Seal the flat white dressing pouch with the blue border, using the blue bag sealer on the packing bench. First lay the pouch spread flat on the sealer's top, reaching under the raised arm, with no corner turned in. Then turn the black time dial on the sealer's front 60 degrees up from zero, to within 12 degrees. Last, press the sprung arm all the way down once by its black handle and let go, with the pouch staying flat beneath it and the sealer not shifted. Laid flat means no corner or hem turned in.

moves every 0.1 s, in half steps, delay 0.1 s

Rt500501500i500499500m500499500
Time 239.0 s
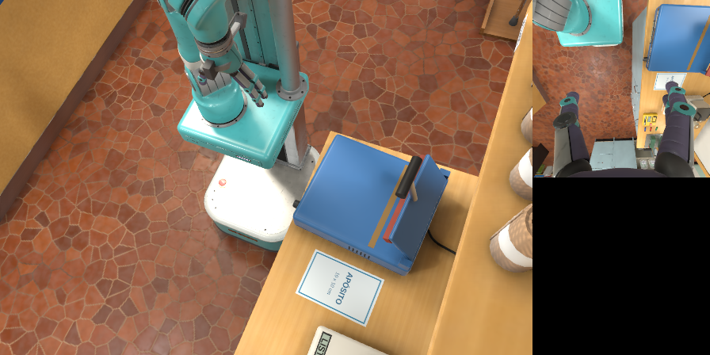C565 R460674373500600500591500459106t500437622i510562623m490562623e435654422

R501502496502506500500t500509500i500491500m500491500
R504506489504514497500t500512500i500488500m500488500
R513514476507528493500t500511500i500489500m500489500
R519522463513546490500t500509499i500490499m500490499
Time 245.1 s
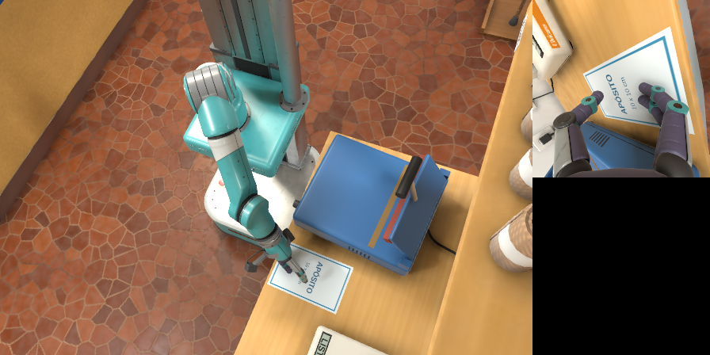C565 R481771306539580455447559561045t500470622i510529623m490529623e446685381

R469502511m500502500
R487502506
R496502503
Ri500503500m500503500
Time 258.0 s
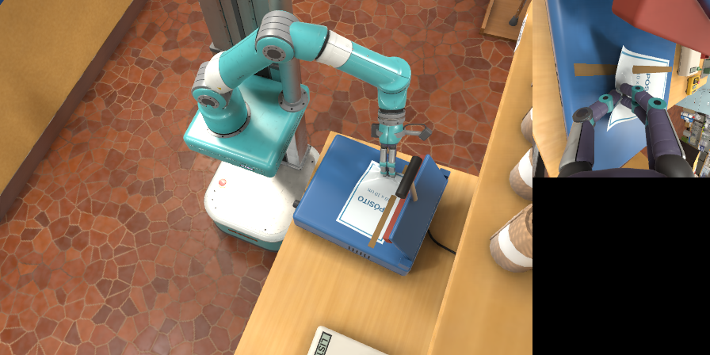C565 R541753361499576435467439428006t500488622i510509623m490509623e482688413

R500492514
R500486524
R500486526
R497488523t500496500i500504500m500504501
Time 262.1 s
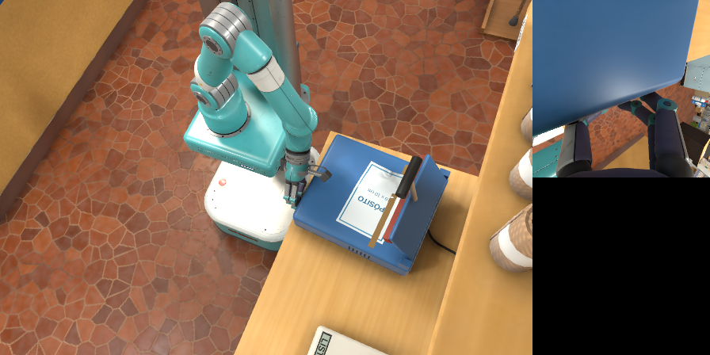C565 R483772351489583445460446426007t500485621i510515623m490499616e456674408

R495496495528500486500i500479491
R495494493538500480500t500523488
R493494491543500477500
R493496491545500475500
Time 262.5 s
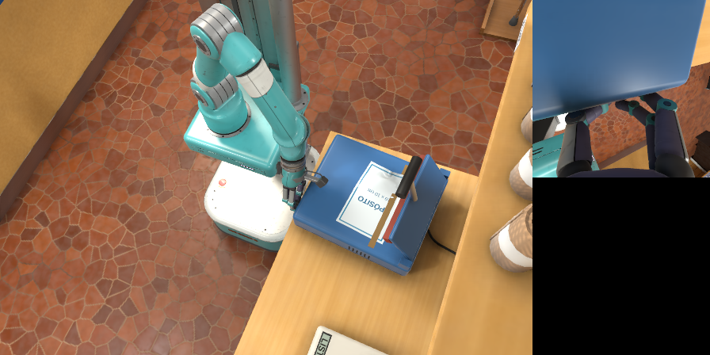C565 R483772351498593462455466418007t500485621i510515623m490498616e452673407

R494496489547500475500t500522489i500480491m500501500
R494496489547498473500
R494498489547498473500
R494498489545498473500t500521489
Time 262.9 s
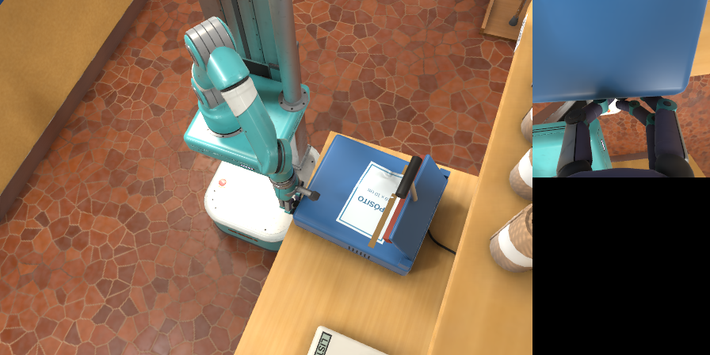C565 R483771351515599494452502413007t500485621i510515623m490499616e449675400

R494498489545500473500
R494500489541500474500
R494500489533498479500
R497500490522498487500t500517493i500485494
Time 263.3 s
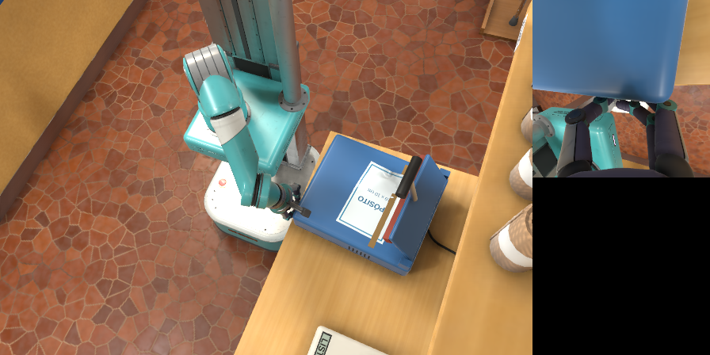C565 R482771350533591525455538419007t500485621i510515623m490499616e446681386

R497498492511500492500t500506498i500495498
R497498494504500497500t500499500i500501500m500501500
Rt500498499i500502500m500502500
Rt500498499i500504500m500504500
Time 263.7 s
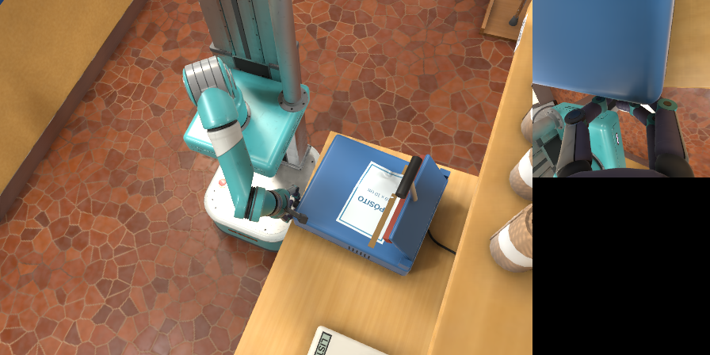C565 R482771349536589530457544421011t500482622i510515623m490500616e446683384

Rt500498499i500504500m500505501
Rt500498500
R500500500
R500498500m500504501
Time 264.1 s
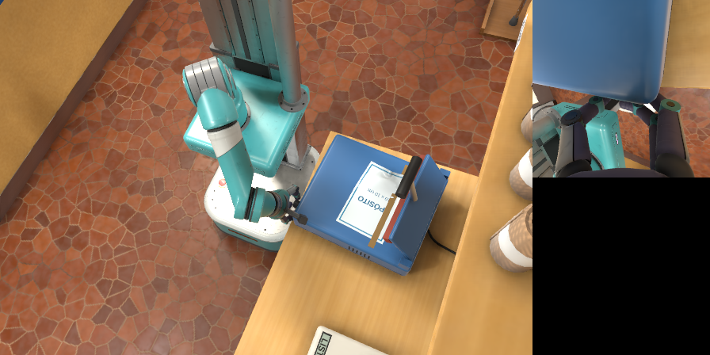C565 R482771349536589530457544421017t500480621i510519623m490504617e446683384

R495490497m500510504
R489480496t500497500i500504500m500515505
R478468499t500493500i500507500m500518504
R468458505m500514503
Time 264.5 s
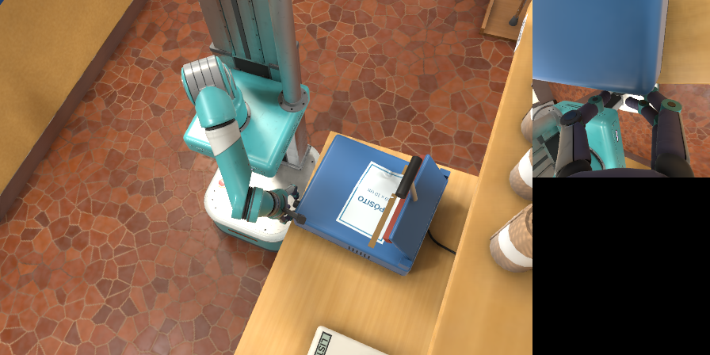C565 R480768349536589530457544421028t500477622i510522623m490517622e445682385

R467460509m500510501
R473470512m500505501
R483486509i500501500
hold
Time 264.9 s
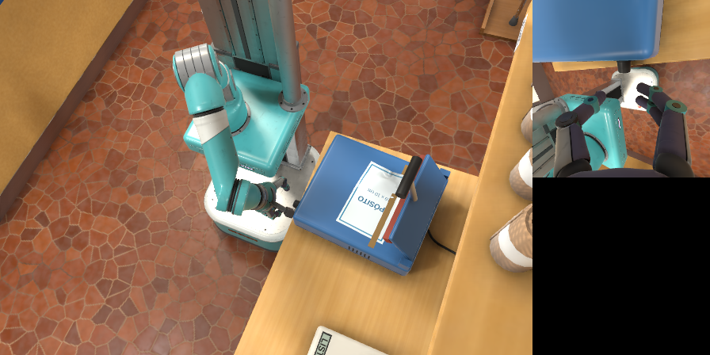C565 R474761351536589529457544421039t500473622i510526623m490526623e441678390

Rm500501500
hold
R502496500
R506484501493492497500
R514468502487484496500
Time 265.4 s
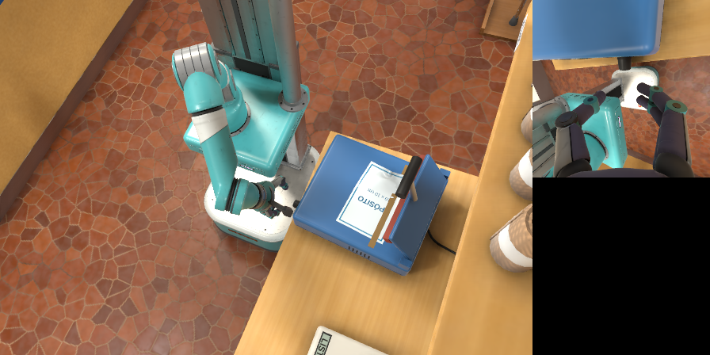C565 R474761351536589530457544421039t500473622i510526623m490527623e441678390

R527444504474472492500
R539420504466460489500
R547406505459450486500
R553400504457446484500
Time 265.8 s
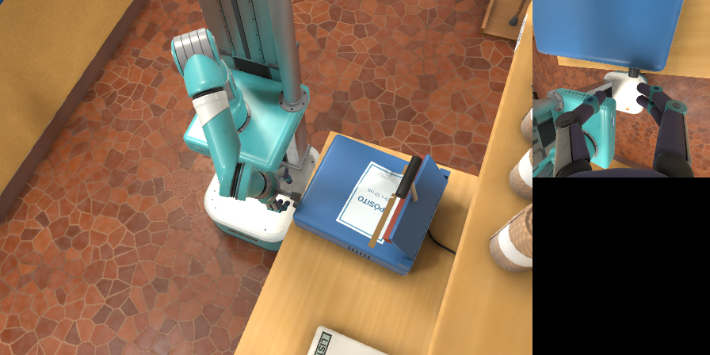C565 R481748351536591520479529406039t500473622i510526623m490527623e442674400

R563408499455446484500
R572418495455446484500
R583428490455446484500
R591434486455446484500
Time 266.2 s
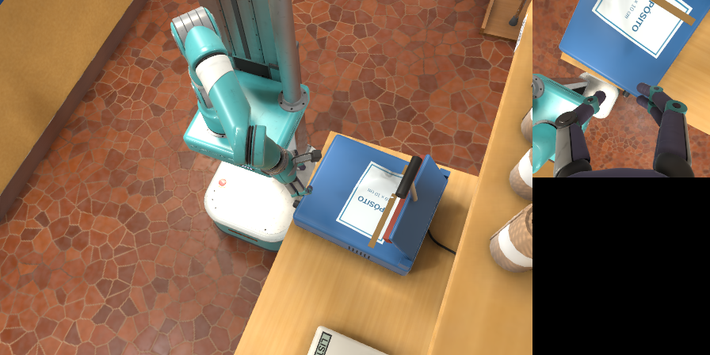C565 R492732351539592507514502401039t500473622i510526623m490527623e442672406

R595438484455446482500
R597438484453444483500
R595440484453444483500
R595442484455446482500
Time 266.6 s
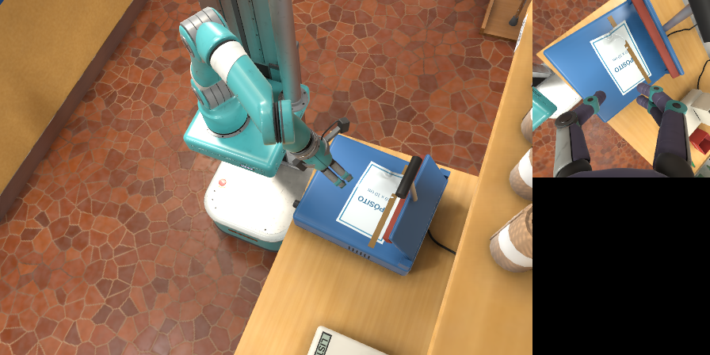C565 R514717347550586494552464423039t500473622i510526623m490527623e449674404

R592452480461452484500
R590468477468460487500
R579492474476472491500
R565510476485484494500
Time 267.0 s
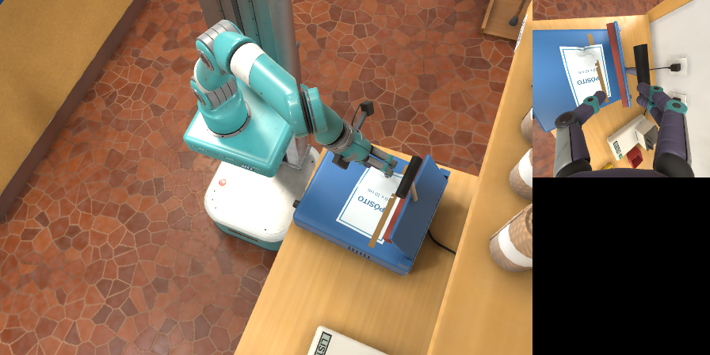C565 R531708344559580490567444452039t500473622i510526623m490527623e456678398

R548522483491492495500
R535526489
R521522495
R514516498500500498500t500503500i500496500m500496500
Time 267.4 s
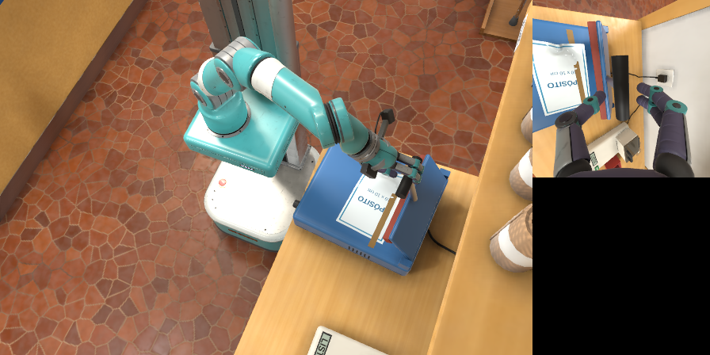C565 R542712340562577489569439462039t500473622i510526623m490527623e463683393

Rt500511500i500488500m500488500
R500502500
Rt500511500i500490500m500489500
Rt500506499i500495499m500495499
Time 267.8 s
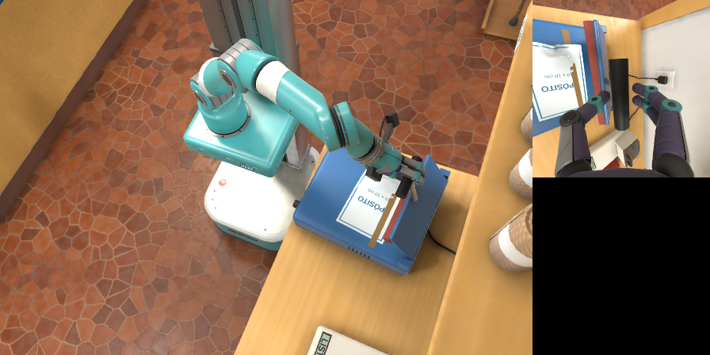C565 R544714340563577489569438462024t500480622i510518623m490519623e464684393

Rt500514494i500490496m500490496
R498500500t500522488i500483492m500484492
R490504503500500498500t500521489m500485493
R479508511497500496500t500522489i500482492m500483493
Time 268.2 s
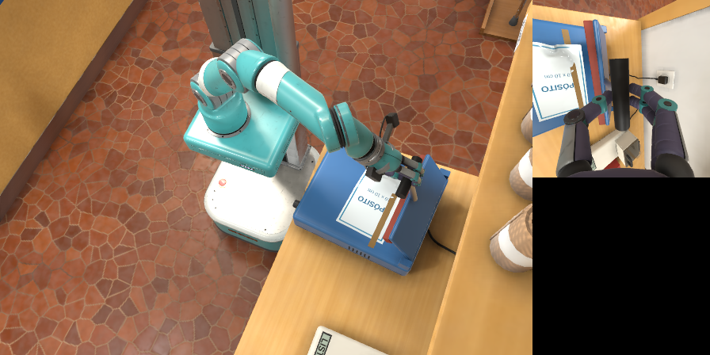C565 R544714340563577489569438462016t500485621i510515622m490514622e463683393

R462520520495500493500i500480492m500482493
R450532528494500489500t500522489i500479491m500481492
R442542531494500487500
R442550531494500487500
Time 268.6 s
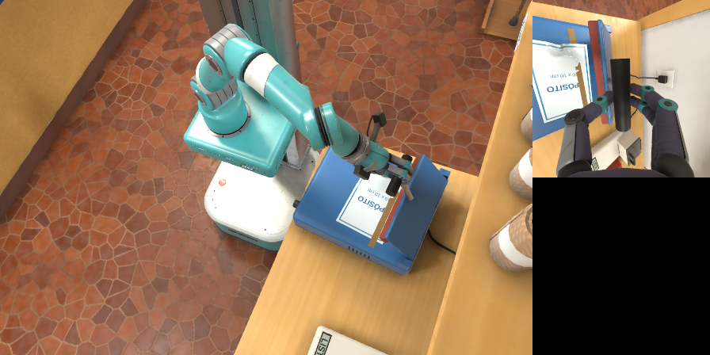C565 R538718343567573487565433464015t500485621i510515622m490514622e456677400

R446556530492500489500
R450560528492500489500i500481493m500483493
R455562525494500489500t500520489
R459562522494500489500
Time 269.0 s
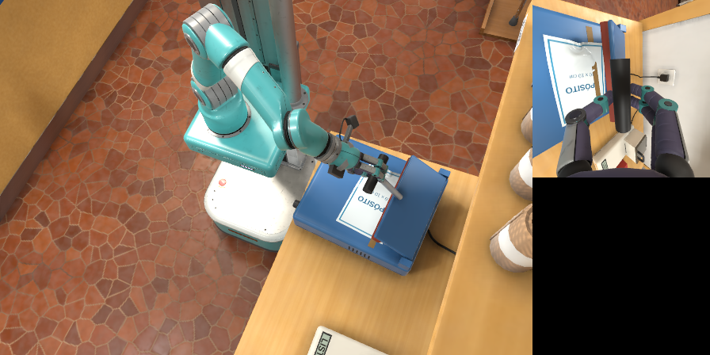C565 R528728348574565483558425468013t500487621i510515622m490513622e447672408

R464556517495500491500t500516492m500484494
R468550515495500493500t500512495m500485494
R473542512495500495500t500509496
R477538511497500494500t500508496i500481492m500486494
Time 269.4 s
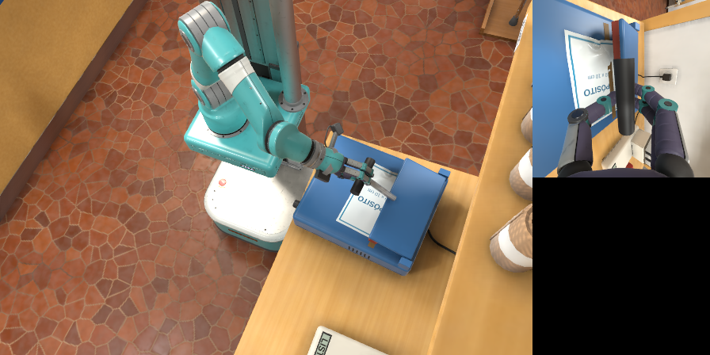C565 R523740351579558480551419472010t500491620i510516623m490514622e446672408

R481536509497500494500t500507496i500483493m500487495
R483536509497500496500t500506497i500485494m500490496
R485530506497498496500t500505497
R487522506
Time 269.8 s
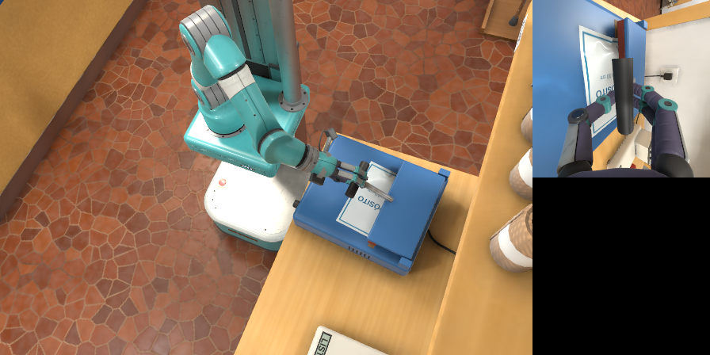C565 R521746352581554478548417473011t500489620i510516623m490514623e446672406

Rt500504498
R491508505500500502500
Rt500505497i500484494m500488495
Rt500506497m500487495
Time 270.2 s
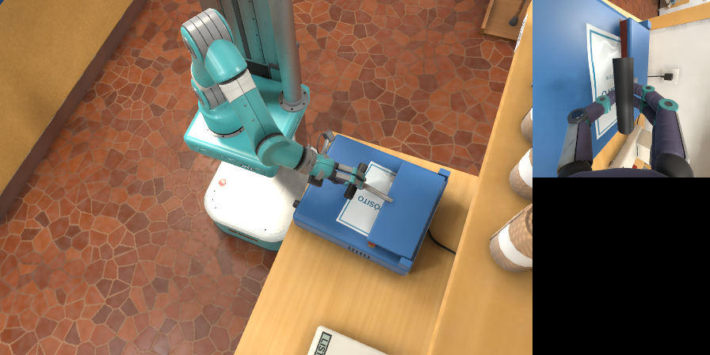C565 R520748352582553478547416474013t500489620i510517623m490515623e447673405

R492504503i500483493
R496492503503500504500i500482493m500486495
R500476500503500508500
R508450497506498511500
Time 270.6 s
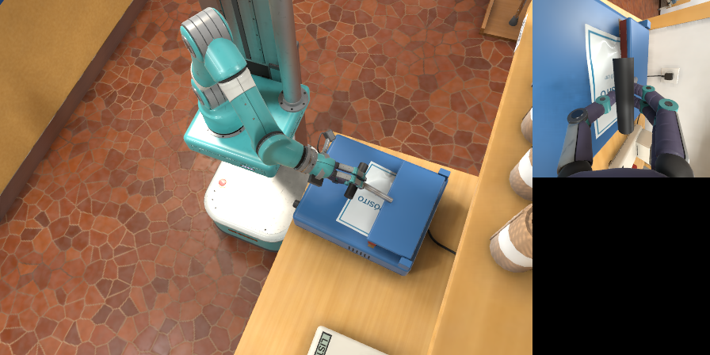C565 R521746352582554478548416473012t500489620i510517623m490515623e447673405

R517432491508498515500
R526422486511500517500m500488495
R532420483509500517500t500505498
R539422478509500517500t500504499m500489496
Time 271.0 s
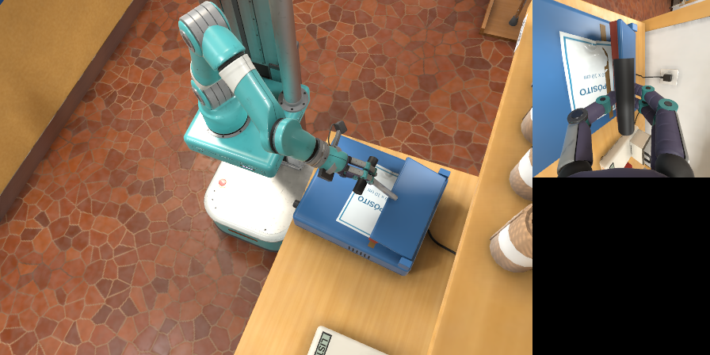C565 R527731349575564483558425468010t500490620i510516623m490513622e447672408

R545426475509500517500m500490496
R548430473508500515500t500503499i500485494
R548438473508500513500t500502499i500489495m500494497
R539452478506500511500t500501500i500490496m500495498
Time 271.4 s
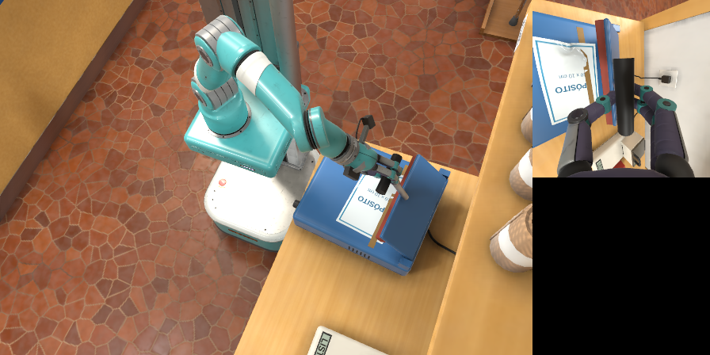C565 R538720342566574488566435464010t500490620i510515624m490512623e456678399

R524464486503502506500t500501500i500493497m500497498
R507474495t500501500i500497499m500499499
R498480500t500500499i500500499m500500499
R494488503500500498500t500499499i500501499m500500499
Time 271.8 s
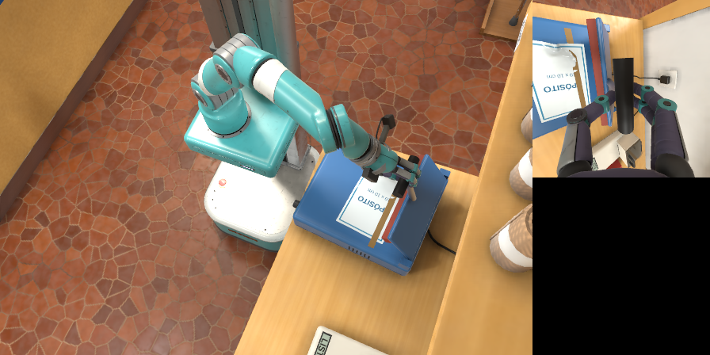C565 R542716340563576488568438462015t500487621i510518624m490515624e462682395

Rt500498499i500502499m500501499
R494494503t500497500i500502499m500501499
Rt500488502i500508499m500509499
Rt500488502i500508499m500509499
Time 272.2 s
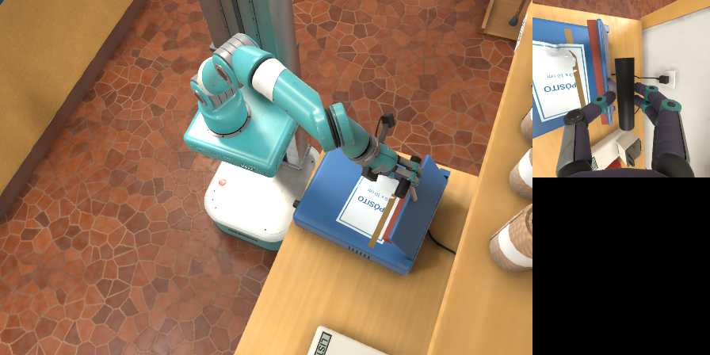C565 R542715340564576489568437462026t500483621i510524624m490523624e462682395

Rt500490501i500506498m500507498
Rt500494500i500502499m500504499
R500500500t500495500i500502500m500503500
R496492501t500487500i500509500m500510500
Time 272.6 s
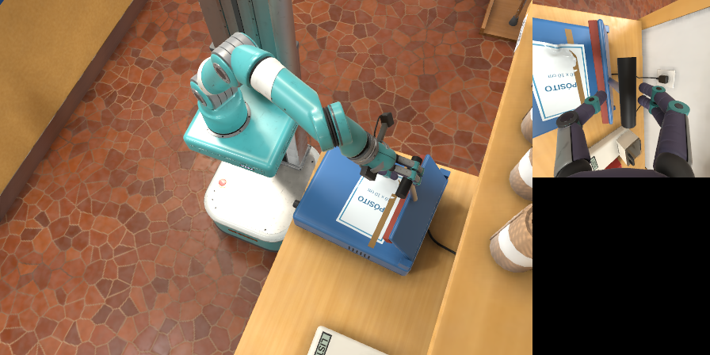C565 R542715340564576489568437462042t500473622i510529623m490529623e461681395

R490482501t500480500i500517500m500517500
R478468503t500476500i500523500m500523500
R464456505500500502500t500472500i500527500m500527500
R447450512t500480500
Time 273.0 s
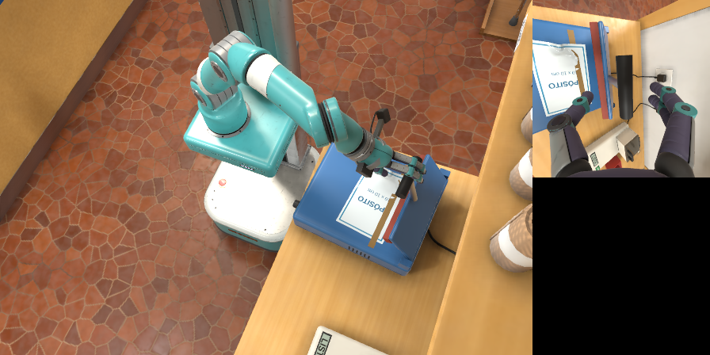C565 R539710341564576489568437462080t500452622i510547624m490547623e460681396

R436450518
R428452521
R430456520
R446468516
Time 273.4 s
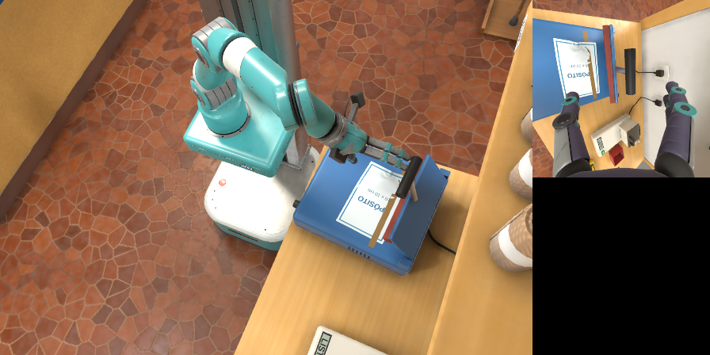C565 R524699345563576488568438462106t500436622i510563623m490563623e450674402

R465480511
R482490505
hold
R500500500
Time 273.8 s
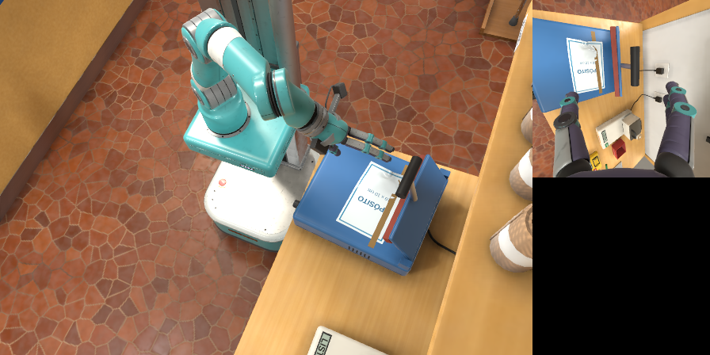C565 R519696346563577488569438462106t500436622i510563623m490563623e448673405

hold
hold
hold
hold
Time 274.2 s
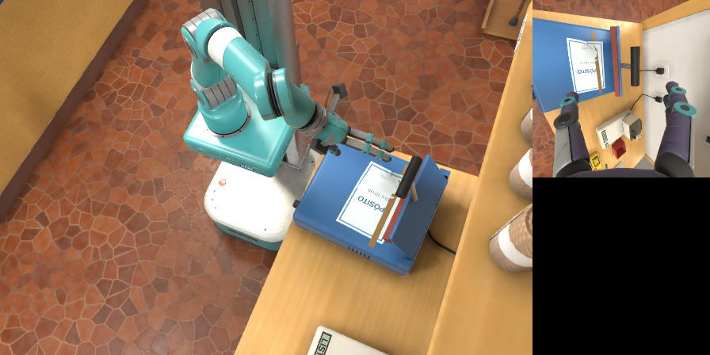C565 R519696346563577489569438462106t500436622i510563623m490563623e448673405

hold
hold
hold
hold
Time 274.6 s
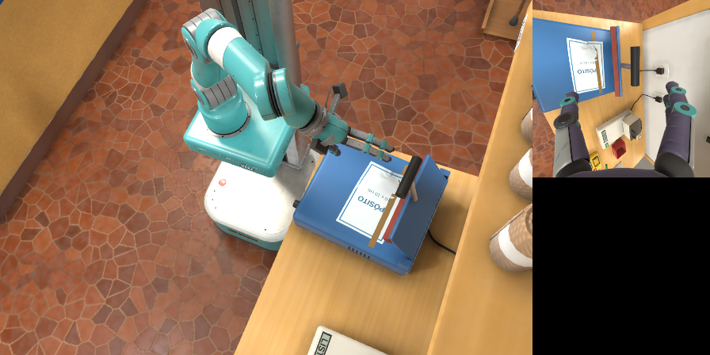C565 R519696346563577489569438462106t500436622i510563623m490563623e448673405

done
